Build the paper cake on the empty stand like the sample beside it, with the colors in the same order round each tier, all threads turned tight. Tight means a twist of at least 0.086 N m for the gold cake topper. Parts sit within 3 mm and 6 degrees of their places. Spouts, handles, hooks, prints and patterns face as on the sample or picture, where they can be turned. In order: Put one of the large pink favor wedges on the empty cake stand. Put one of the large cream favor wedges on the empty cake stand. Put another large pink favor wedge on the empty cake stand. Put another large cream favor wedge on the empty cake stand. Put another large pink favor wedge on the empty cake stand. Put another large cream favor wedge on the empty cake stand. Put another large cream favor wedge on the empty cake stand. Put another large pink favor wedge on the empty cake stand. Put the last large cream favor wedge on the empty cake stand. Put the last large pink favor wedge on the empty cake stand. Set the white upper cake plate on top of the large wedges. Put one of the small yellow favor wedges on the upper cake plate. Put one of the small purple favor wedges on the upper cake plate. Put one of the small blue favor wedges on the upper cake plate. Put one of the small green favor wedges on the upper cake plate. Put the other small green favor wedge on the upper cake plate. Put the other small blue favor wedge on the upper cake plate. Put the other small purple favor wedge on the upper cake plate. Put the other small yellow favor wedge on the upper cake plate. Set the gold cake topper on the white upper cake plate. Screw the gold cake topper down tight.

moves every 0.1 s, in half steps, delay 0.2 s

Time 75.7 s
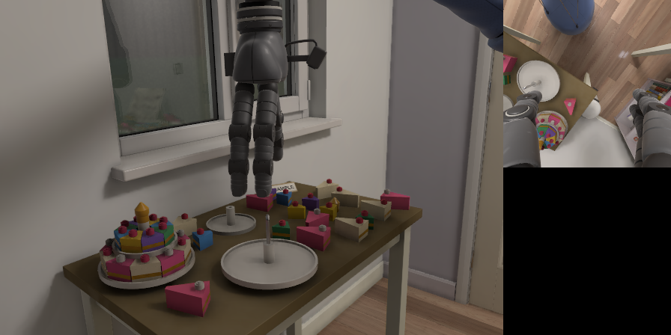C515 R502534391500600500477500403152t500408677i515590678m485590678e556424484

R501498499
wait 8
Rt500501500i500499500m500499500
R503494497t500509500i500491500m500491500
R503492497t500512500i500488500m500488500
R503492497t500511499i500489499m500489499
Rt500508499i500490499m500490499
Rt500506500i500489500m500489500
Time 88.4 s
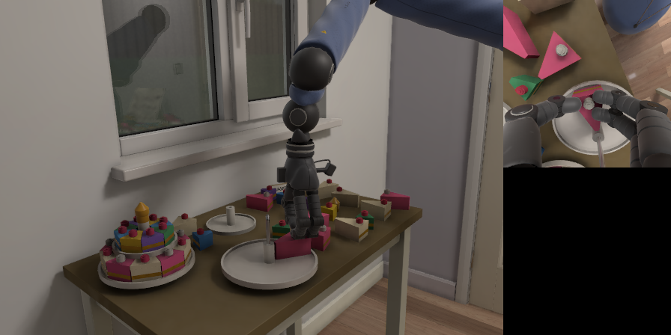C515 R521593463496600498525499403016t500479659i515518660m485518660e577450541

R517462509500502500500
R532462525501508499500e533476527
R552468542501518499500e545480546
R567478555500528500500e554492562
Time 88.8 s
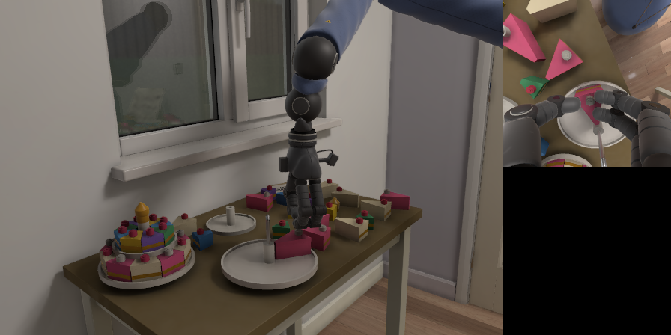C515 R524586466496600498522499403019t500479659i515520660m485520660e582445544

R574488562500534500500e558502572
R577496565500538497500e560508570
R577500565500540497500e562518573
R578502564500540497500e565548587
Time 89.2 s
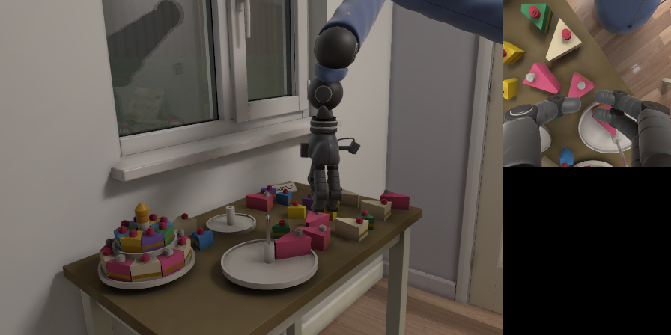C515 R537583477496600499502499400019t500479659i515520660m485520660e592444554

R578504564500538497500e567552588
R578506567500538497500
R578506564500538497500
R578506564501538499500
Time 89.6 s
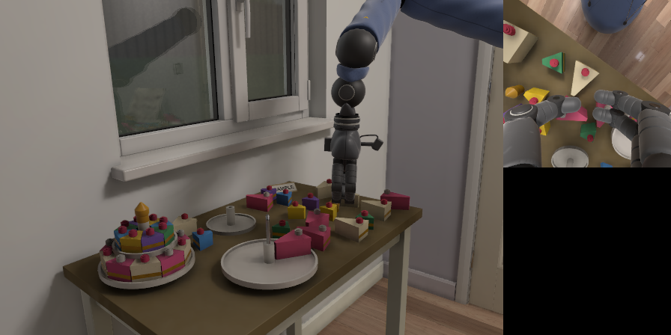C515 R554585491497600499474498404019t500479659i515520660m485520660e606450572

R578506564501540499500e587522559
R577508565500540497500
R575512564500538497500
R573514561500538497500
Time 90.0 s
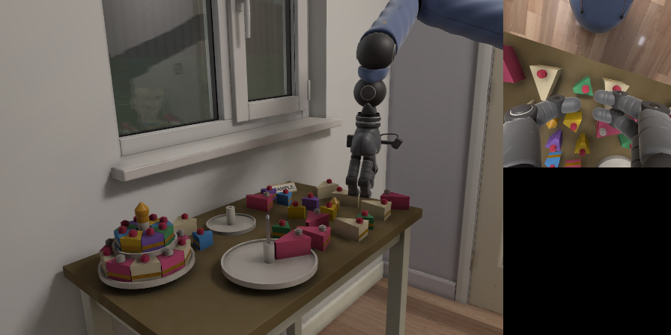C515 R573587507497600499444498417019t500479659i515520660m485520660e630457589

R563518551500538497500e583536543
R548518537500534497500e563528529
R529514522501524499500e536526518
R514510509501514499500
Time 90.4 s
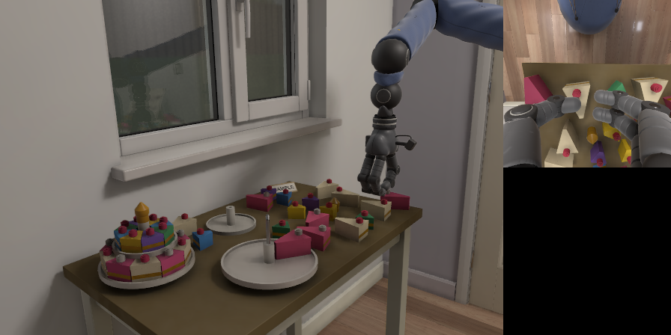C515 R586591518499600499423498436019t500479659i515520660m485520660e647465598

R504506502
hold
hold
hold
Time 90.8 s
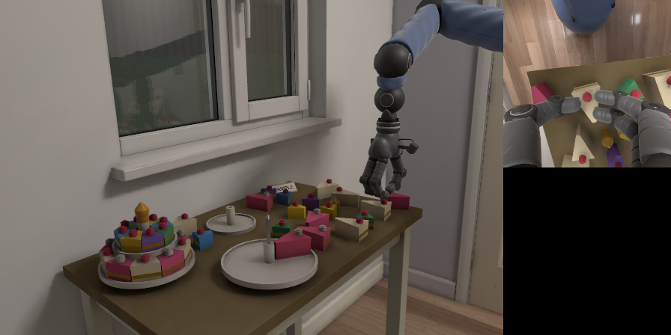C515 R588593520499600499420499441019t500479659i515520660m485520660e649467599

hold
R500498497
hold
R500498497
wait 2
R501504499
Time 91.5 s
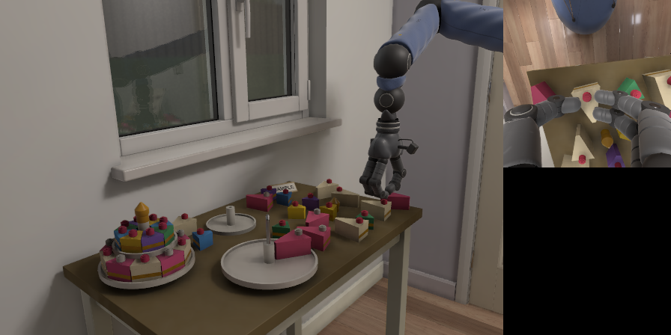C515 R588593520499600499420499440019t500479659i515520660m485520660e649467599

R503512500
R503520500e508530512
R504524499t500505500i500496500m500496500e508546514
R503520497t500506500i500495500m500495500e507538513
R501510499i500495500m500495500
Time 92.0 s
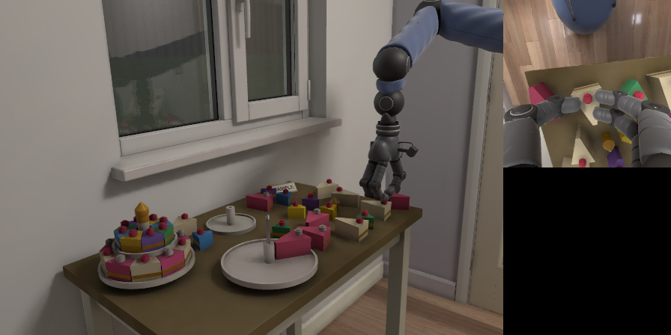C515 R588596520499600499420499440019t500479659i515520660m485520660e648469600

R501502499t500504500i500495500m500495500
Rt500503500i500495500m500495500
Rt500498500i500501500m500495500
Rt500500499i500499499m500499499
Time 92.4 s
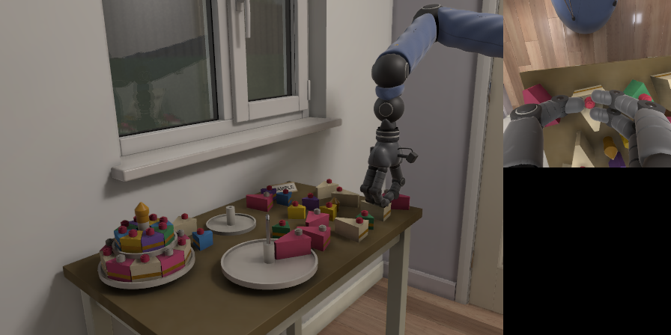C515 R588599520499600499420499440008t500485659i515515660m485515660e648474601

Rt500502498i500498498m500499498
Ri500497499
hold
Rt500503499m500498499
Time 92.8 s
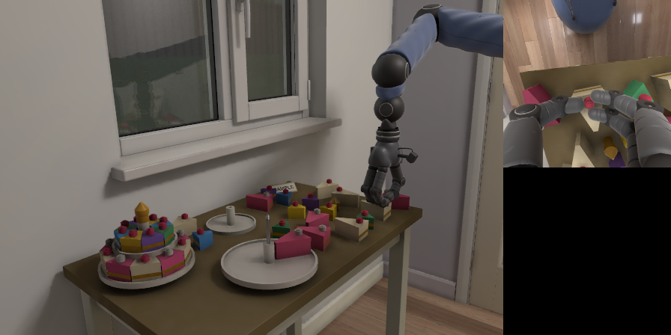C515 R588599520499600499420499440006t500484658i515514660m485513660e648474601

hold
Ri500497499
R503496497m500497499
Rt500503498
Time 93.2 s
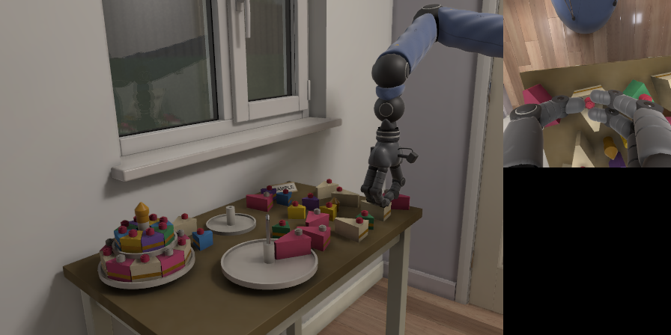C515 R588599520499600499420499440005t500485658i515514660m485512659e648474601

hold
Ri500496498
R500492497
R500482497
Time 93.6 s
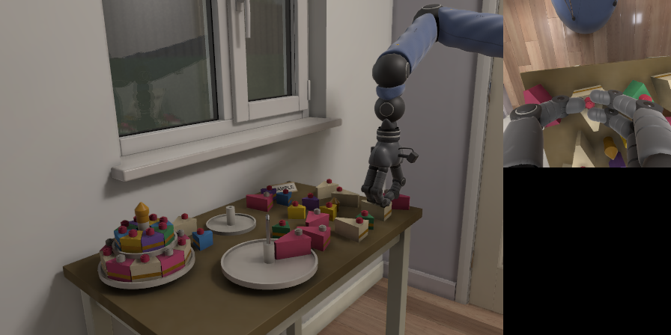C515 R588599520499600499420499440004t500485658i515513660m485511659e648474601

R496466493
R489450483t500504498
R473440462500498500500
R456442443500494500500e439446464
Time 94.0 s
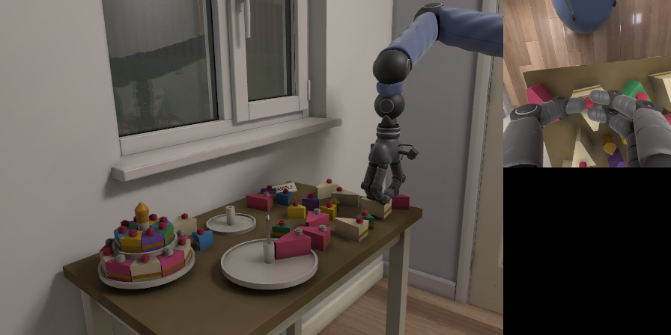C515 R588595520499600499420499440004t500486658i515513660m485512659e649472601

R441450427500492500500m500497499
R434462420500490500500
R433470415500486500500
R431476414500482500500e405466435
